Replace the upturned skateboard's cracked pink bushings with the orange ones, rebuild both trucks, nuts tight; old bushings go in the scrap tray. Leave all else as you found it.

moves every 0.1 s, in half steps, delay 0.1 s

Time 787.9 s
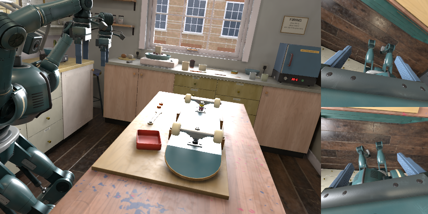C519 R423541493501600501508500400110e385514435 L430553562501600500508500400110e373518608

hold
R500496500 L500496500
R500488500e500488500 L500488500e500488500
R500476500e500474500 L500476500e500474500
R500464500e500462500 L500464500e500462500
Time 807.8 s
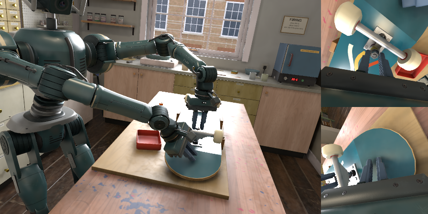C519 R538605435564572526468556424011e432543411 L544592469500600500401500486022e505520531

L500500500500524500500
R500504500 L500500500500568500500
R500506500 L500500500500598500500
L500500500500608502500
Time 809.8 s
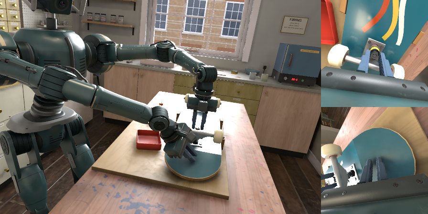C519 R538605435564572526468556424011e432544411 L544591469500600500600500495023e506527534

L500500500500610500500
L500500500500610502500
L500500500500610502500
L500500500498610502500
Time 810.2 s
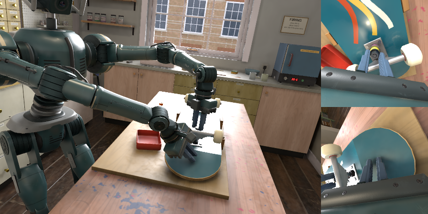C519 R538606435564572526468556424011e432544411 L544591469500600500558500418023e506529534

L500500500498610502500e500498502
L500500500500612500500
L500498500500588500500
L500500500500544500500
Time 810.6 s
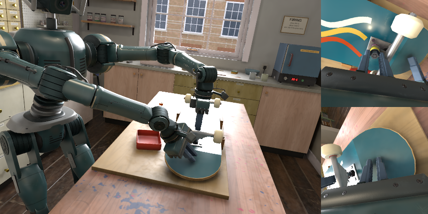C519 R538606435564572526468556424011e432544411 L544592469500600500481500402023e507530534

hold
hold
hold
L500500500500500500477
hold
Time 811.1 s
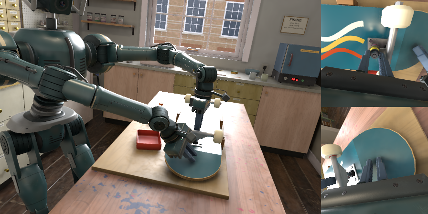C519 R538606435564572526468556424011e432544411 L544592469500600500462500407023e507530534

hold
hold
hold
hold
R500502500 L500500500500476500500
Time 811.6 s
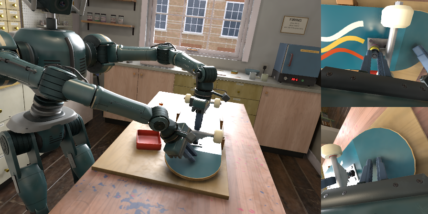C519 R538606435564572526468556424011e432544411 L544592469500600500462500408016e507530534

R500504500 L500500500500432500500
R500506500 L500500500500400500500
L500500500500392500500
L500500500502390500500
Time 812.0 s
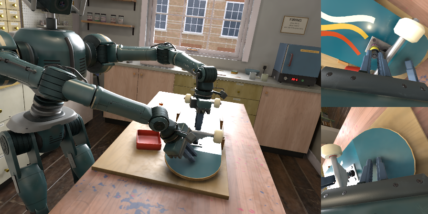C519 R538606435564572526468556424011e432544411 L544591469500600500513500401016e507530534

R500506500500500500500 L500500500502390498500e498488496
L500500500502390498500
L500500500502390498500
L500500500502390500500
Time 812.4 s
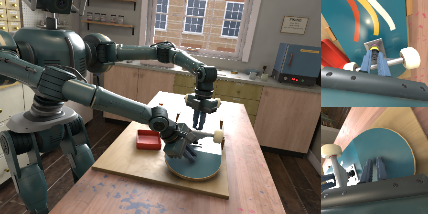C519 R538606435564572526468557424011e432544411 L544591469500600500580500440016e506528534

L500500500502390500500
L500500500502390498500
L500500500502388498500
L500500500502388500500e497486496
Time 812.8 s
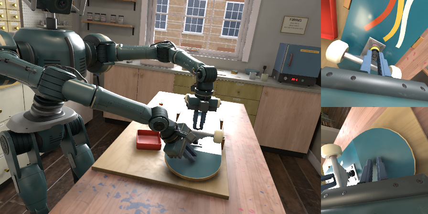C519 R538606435564572526468557424011e432544411 L544591469500600499599500516016e506528534

L500500500502390500500
L500500500502390498500
L500500500502390498500
L500500500502390500500
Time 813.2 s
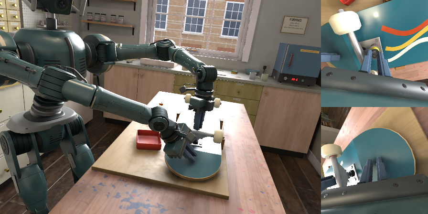C519 R538606435564572527468557424011e432544411 L544591469500600499556501583016e506526534

L500500500502390500500
L500500500502390500500
L500500500502390500500
L500500500504390500500e495484489
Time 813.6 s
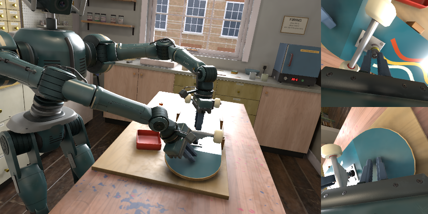C519 R538606435564572526468557424011e432544411 L544591469500600499480501598016e506525533

L500500500504390500500
L500500500502388500500
L500500500502388500500
L500500500502390500500
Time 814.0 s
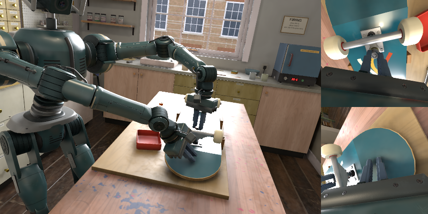C519 R538606435564572526468557424011e432544411 L544591469500600499421501561016e505522533

L500500500502390500500
L500500500502414500500
L500500500502456500500
hold
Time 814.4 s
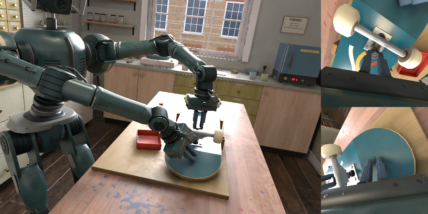C519 R538606435564572526468557424011e432544411 L544591469501600499401501488016e505520532

hold
L500500500502500500510
L500500500502500502507
hold
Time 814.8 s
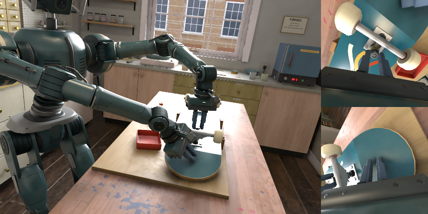C519 R538606435564572526468557424011e432544411 L543591469501600500401500486025e505520532

hold
L502500500500508500500
L502500500500546500500
L502500500500586500500
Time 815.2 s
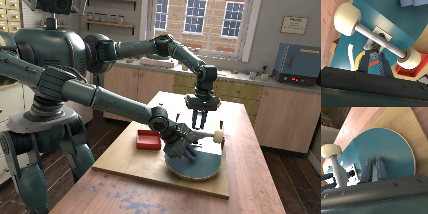C519 R538606435565572527468557424011e432544411 L544591469500600500400500492023e505520531

L500502500500606500500
L500502500500608500500
L500502500500610502500e500502502
L500500498500610502500
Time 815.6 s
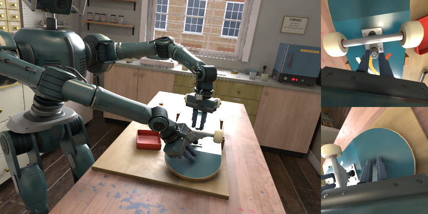C519 R538606435564572526468557424011e432544411 L543591469500600500422500562023e505522532

L502500498500610500500
L502500500498610500500
L500502500498610502500
L500502500500610502500
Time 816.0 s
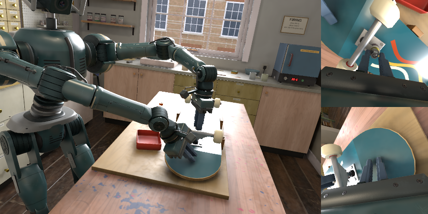C519 R538606435565572527468557424011e432544411 L544591469500600500481500598023e506524533

L500500500500610500500
L502500500500610500500
L502502500500610502500
L500502498500612502500
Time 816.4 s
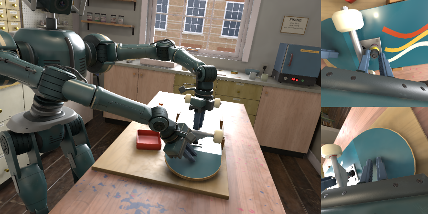C519 R538606435564572526468557424011e432544411 L544591469500600500565500576023e506526534

L500502500500612500500e500500502
L500500500500610500500
L502500500500610502500
L500502500500610502500
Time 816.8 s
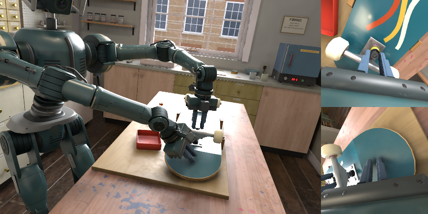C519 R538606435565572526468557424011e432544411 L543591469501600500600499505023e506527534

L500502500500610502500
L500500498498610502500
L502500498500610502500
L502500500500610500500
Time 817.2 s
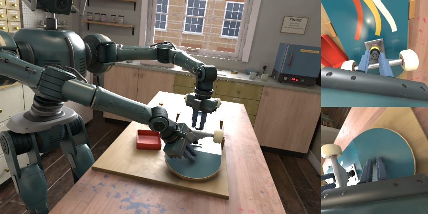C519 R538606435564572527468557424011e432544411 L543591469500600500573500431023e506529534

L500502500500610500500e500498500
L500502500500610502500
L500500498500610502500
L502500500500604502500
